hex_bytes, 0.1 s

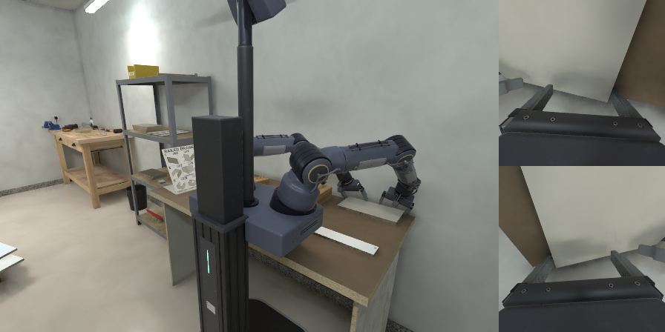R 728 565 1180, 9 84 54, -80 -26 54, 110. L 590 566 1309, 52 84 14, -61 26 75, 110. Base. Camera 597, 0 27 96, 100 1 0

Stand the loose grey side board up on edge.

7BE82F7798008008000007C47CE77A800800800000800800800
